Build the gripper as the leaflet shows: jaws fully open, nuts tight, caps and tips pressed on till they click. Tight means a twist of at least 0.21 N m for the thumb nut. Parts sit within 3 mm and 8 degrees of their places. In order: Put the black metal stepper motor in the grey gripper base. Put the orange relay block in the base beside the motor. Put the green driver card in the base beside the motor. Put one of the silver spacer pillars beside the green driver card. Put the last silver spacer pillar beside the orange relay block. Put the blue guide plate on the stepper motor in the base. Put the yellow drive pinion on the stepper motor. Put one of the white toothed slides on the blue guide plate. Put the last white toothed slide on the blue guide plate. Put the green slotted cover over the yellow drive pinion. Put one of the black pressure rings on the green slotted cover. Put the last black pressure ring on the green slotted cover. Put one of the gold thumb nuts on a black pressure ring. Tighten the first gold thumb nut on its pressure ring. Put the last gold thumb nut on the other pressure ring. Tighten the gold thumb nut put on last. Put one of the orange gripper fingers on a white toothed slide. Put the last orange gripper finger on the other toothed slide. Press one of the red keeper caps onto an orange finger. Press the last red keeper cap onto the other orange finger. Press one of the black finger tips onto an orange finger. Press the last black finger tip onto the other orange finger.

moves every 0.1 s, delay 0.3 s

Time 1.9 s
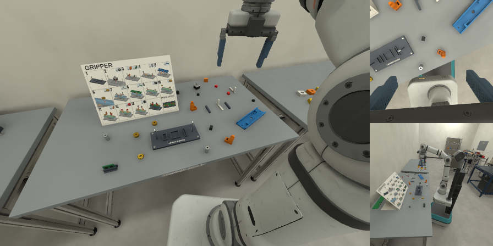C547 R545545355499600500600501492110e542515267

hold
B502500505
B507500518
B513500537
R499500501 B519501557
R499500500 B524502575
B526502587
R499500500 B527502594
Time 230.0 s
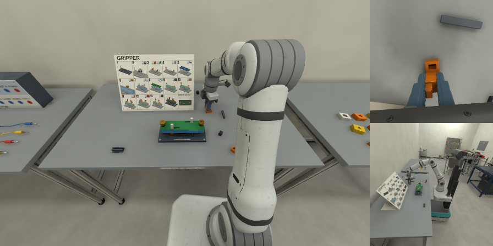C547 R536626397499600500526500403015e539528312

R479472465500468500500
R479471464499464500500
R479471464499463500500
R479471464499463500500
R479471464499464500500
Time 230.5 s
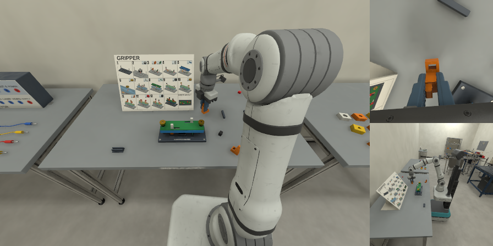C547 R527614382500600501564501423015e537520294

R479472465499465500500
R480478467499470500500
R482485470500476500500
R487499479500484500500
R493510488499491500500
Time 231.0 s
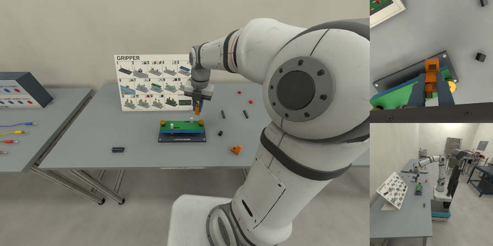C547 R515599363500600500598500479015e539516275

R497510496499496500500
hold
hold
hold
R500503500
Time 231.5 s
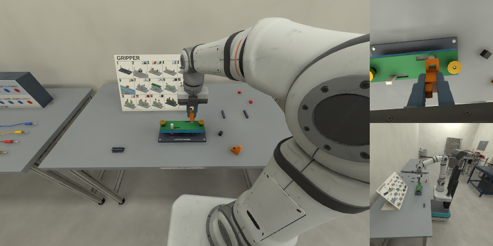C547 R510600355500600500600500500015e539515271

R500506500500500501500
R500506500
R500504500
R500503500
R500504500
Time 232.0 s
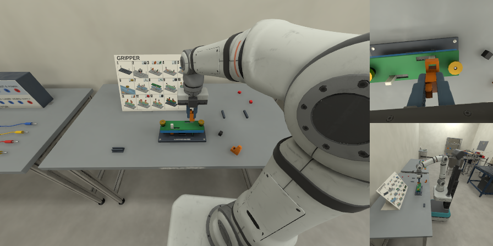C547 R510602355499600500600501500015e539515271

R501512500
R500519500
R500516500
R500508500
hold
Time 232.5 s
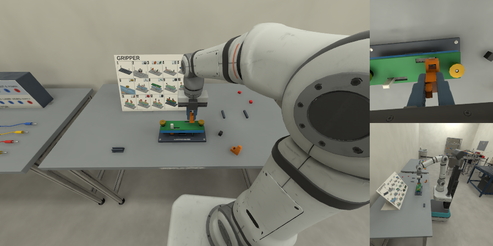C547 R510606355499600500600501500015e539515273

R500501500
R500500500
hold
R500500500500500500510
R500500500500500500509
hold
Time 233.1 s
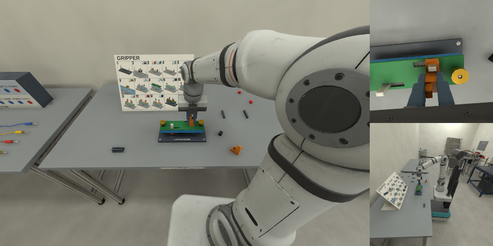C547 R510609355499600500600501500015e538515274

hold
R500498500
R500488500
R501476499500500500514
R507466496500498500500
R515464492500495500500
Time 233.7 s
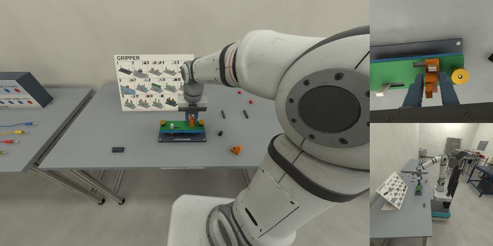C547 R510609355499600500600501500024e539515273

R528479485500489500500
R539497479500484499500
R544511477500481499500
R544518477500480500500
R543521477499479499500
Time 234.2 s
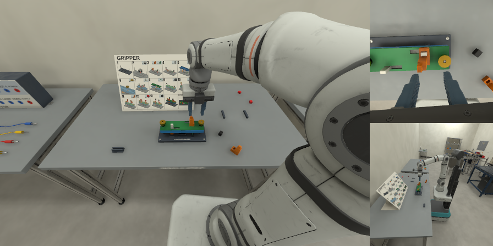C547 R521596349499600500599501515038e543515261

R543521477500479499500
R542521478500480499500
R541520479500481499500
R536518482500484499500
R531515484500487499500
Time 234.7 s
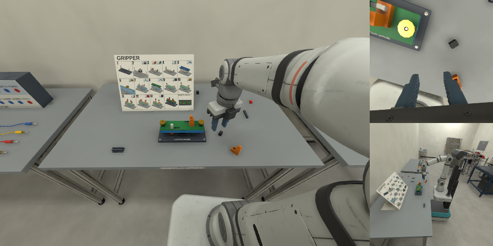C547 R542605338499600501588501547038e542516249

R526512486500490499500
R520510490500493499500
R511506494499496499500
hold
hold
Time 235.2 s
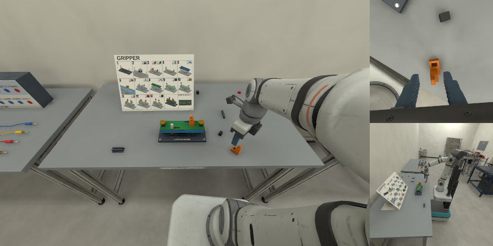C547 R558613329499600501574500567038e538516246

hold
R500507499
R500514498501501500500
R500518498
R500518499
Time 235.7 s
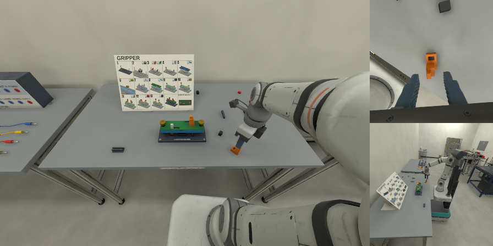C547 R560614328500600500572500569038e538516247

R500519500
R500518500
R500513500
R500508500500500501469
hold
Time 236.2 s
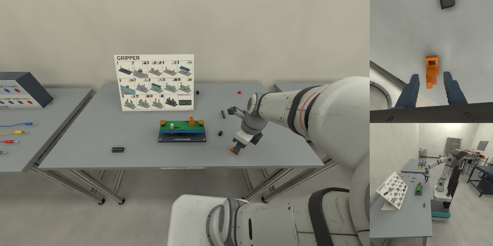C547 R560624328500600501573500568038e539516252

hold
hold
hold
hold
R499499500500499499500
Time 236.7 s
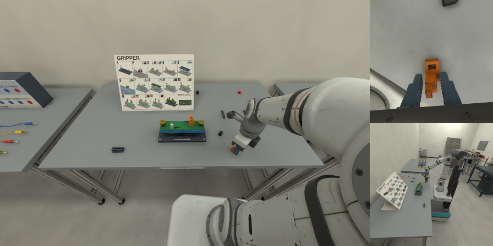C547 R560627328499600501573500568018e540515253

R493492500500496499500
R486485501500491500500
R475482501500482500500
R466483502500473500500
R461484502500468500500
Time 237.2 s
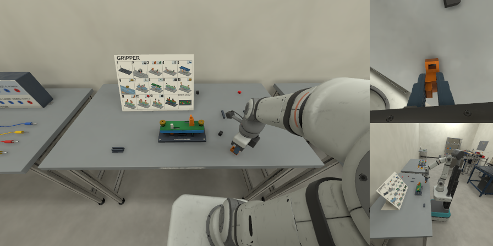C547 R558625328500600501570499571015e540516250

R460485502499466501500
R460487502499465501500
R461488502500464501500
R462487504500464501500
R464487506500464501500
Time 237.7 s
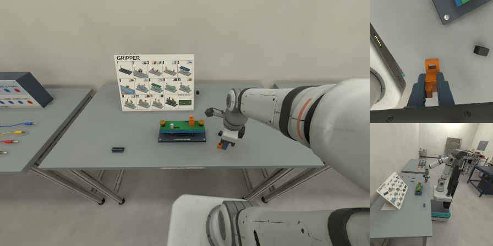C547 R540616329500600500525500597015e544516245

R465488510500465500500
R466488512500465500500
R467487516499464501500
R468488519499464501500
R469488522500465501500
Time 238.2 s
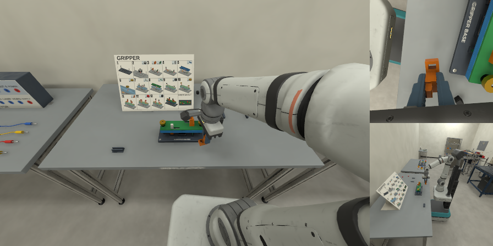C547 R520609332500600501460499592015e547516251

R470487523500465500500
R469487524500465500500
R469488525500466501500
R471490524500470501500
R474492521500475500500
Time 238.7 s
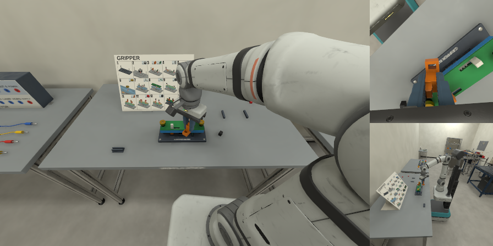C547 R504602343500600500412500548015e541515265

R479499516500482500500
R486504511500488501500
R494504505500494501500
hold
R500500500
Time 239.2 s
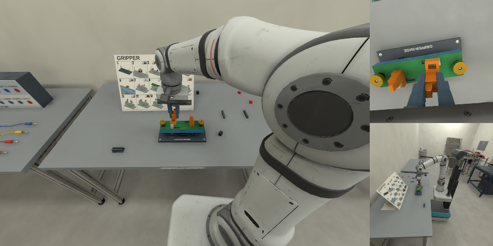C547 R490599354500600499400500503015e534516277

hold
R500501500
R500504500
R500506500
R500505500
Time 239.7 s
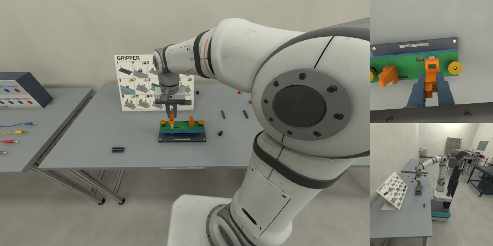C547 R489600355499600499400499500015e534516277

R500503500
R500503500
R500505500
R500513500
R500519500
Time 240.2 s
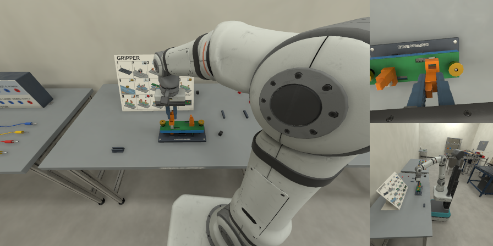C547 R489602355499600499400499500015e533516278

R500516500
R500508500
hold
hold
R500501500500500500510
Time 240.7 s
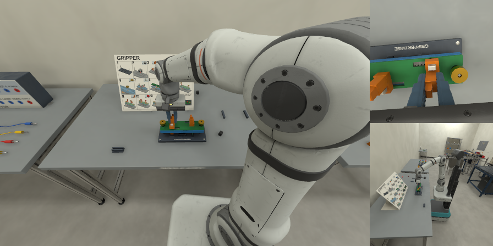C547 R489609355499600499400499500015e532517280

R500501500500500500509
hold
hold
R500493500
R500482500
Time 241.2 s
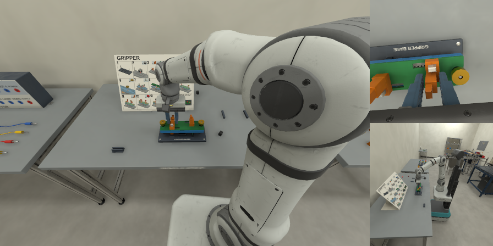C547 R489610355499600499400499500024e532517280

R500471500501500499500
R501466500
R500468499
R500473500
R500481500
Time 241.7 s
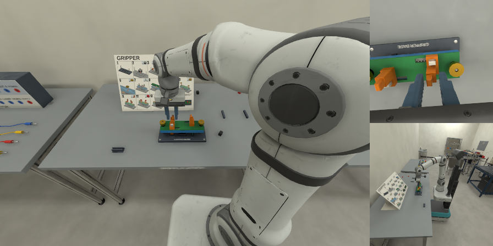C547 R489599355500600500400500500024e534516277

hold
hold
R500500500
hold
R500500499 B501500500
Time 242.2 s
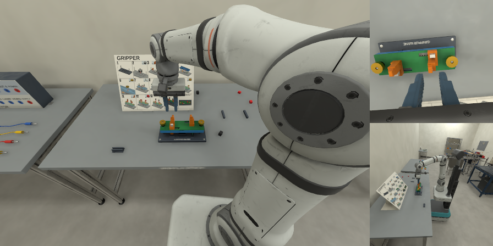C547 R489591355500600500400500500024e535516275

R500500496 B503500500
R499500493 B507500500
R499500490 B510500500
R499500489 B512500500
R499499487 B513500500
R499500487 B513500500
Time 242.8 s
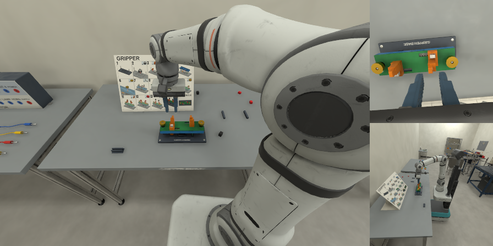C547 R489591353500600500400500500024e536516274

R499501488 B512500500
R499500490 B510500500
R500499493 B507500500
hold
hold
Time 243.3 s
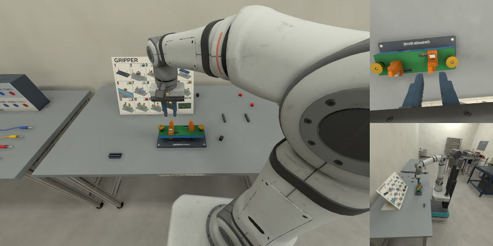C547 R489591346500600500400500500024e538515269

R511503506500502500500
R523506513500506500516
R534509519500510500500
R540511522500513500500
R544513525500516500500
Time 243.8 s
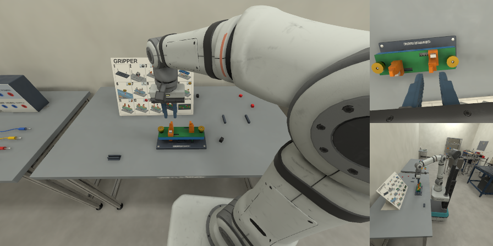C547 R492592347500600500400500502024e539515269

R546513526500519500500
R547513526500520499500
R548513526500520499500
R548513527500521499500
R547513527501522500500
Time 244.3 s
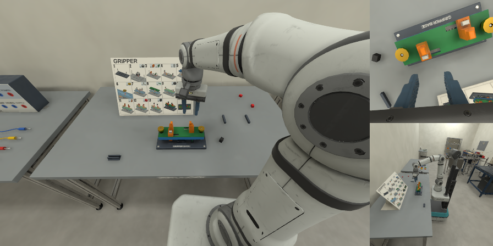C547 R514598359499600499405499531040e539516274

R547514527501522500500
R548513527500522499500
R548513527500522499500
R547513527500523499500
R547513527501523499500
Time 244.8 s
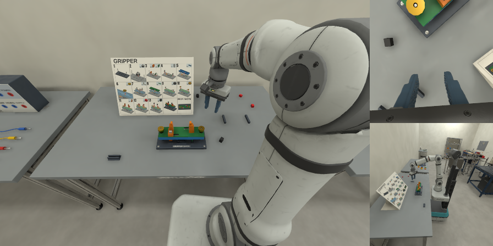C547 R539605373499600500424499565040e542518287

R547514527501522499500
R547514527500522500500
R547513527500522500500
R548513527500521499500
R547513526501520499500
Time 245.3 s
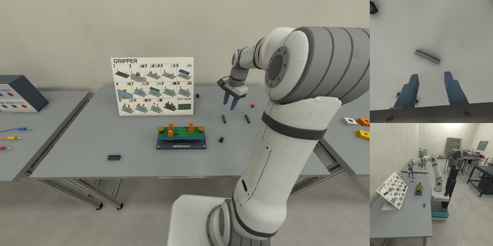C547 R565612387499600500456500590040e550523303

R546513526501519499500
R544513525501518500500
R539511523500515500500
R534510519500512499500
R527507515501510499500
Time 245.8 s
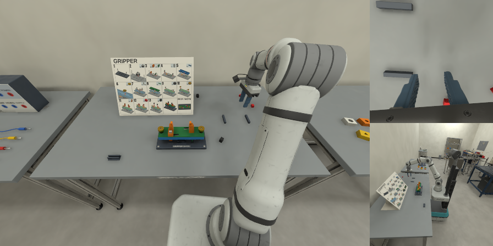C547 R590619400499600500492500600040e562534318

R520505512501507500500
R512503507500504500500
hold
hold
hold
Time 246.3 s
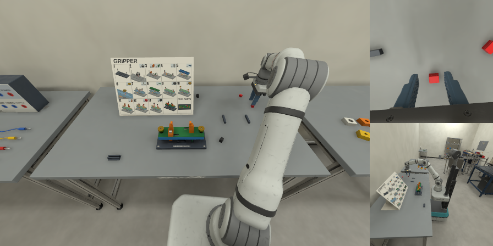C547 R605624409498600500512500599040e569543327

R501505499501499499500
R502511498501498499500
R502515498500498500500
R501516499
R500512500
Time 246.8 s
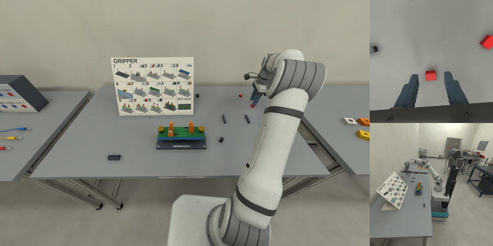C547 R606625409500600501511499599040e569542326

R500507500500500500468
R500503500
hold
hold
hold
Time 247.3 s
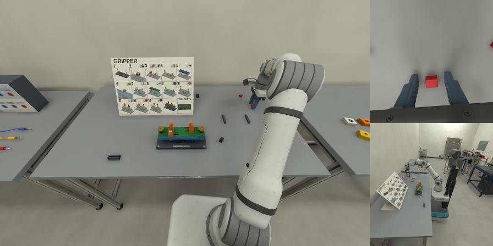C547 R606631409499600500510500600035e570544328

hold
R498499499
R491497494500502500500
R483495489500504500500
R474491485500508500500
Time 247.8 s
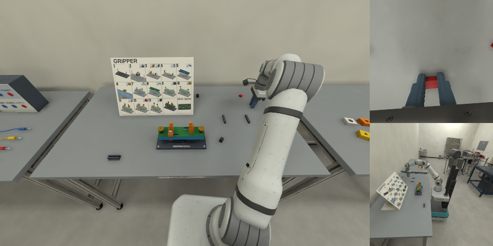C547 R606631409499600500510500600018e570544328

R467489481500512500500
R461487477500516500500
R458486475500518500500
R456486475500519500500
R456486475500520500500
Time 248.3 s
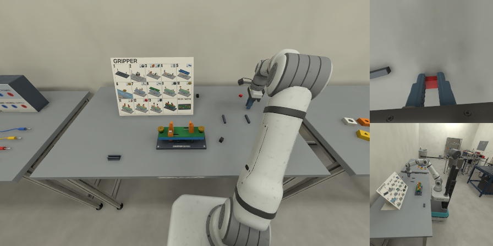C547 R593628401500600501524499597018e561534318

R456486474499521501500
R456486474499521501500
R456486475500522501500
R456485475500522500500
R457485475499522500500
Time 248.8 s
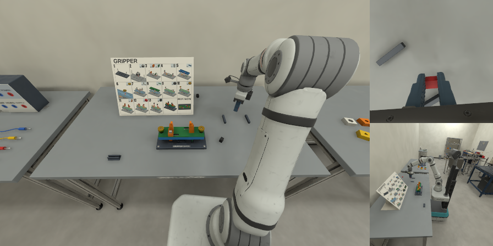C547 R570620388500600501558499582018e550523303

R456486475499522501500
R456486475500522501500
R456486474500522501500
R456486474500521501500
R456486475500520501500
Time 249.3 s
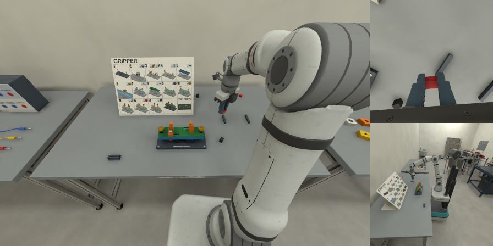C547 R546613375500600501585500552018e542518287

R458486476500518501500
R461487478499517501500
R466489481499514501500
R470491484500511500500
R477493487500509500500
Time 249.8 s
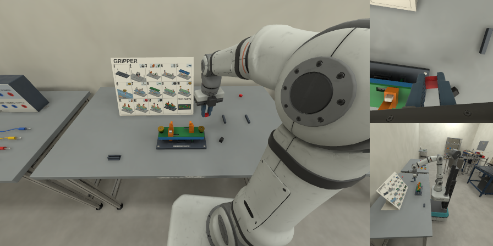C547 R521605361500600501599500515018e540516274

R483494490500506501500
R491497495499503501500
hold
R499500501
hold
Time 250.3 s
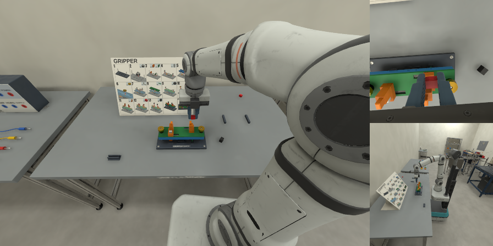C547 R510602354500600500600500500018e540515270

hold
R500500500
R500502498
R500504496
R500506495
R501507495
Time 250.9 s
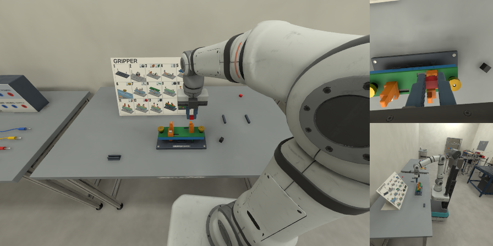C547 R510602354499600500600501500018e540515270

R501508495
R500508495501501500500
R500506496
R500504497500500500500
R500503499
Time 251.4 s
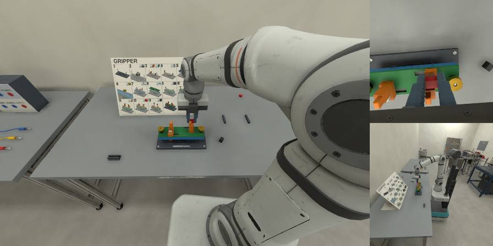C547 R510606351499600501600501500018e540515269

R500503501
R500503500
R500504500
R500504500
R500504500
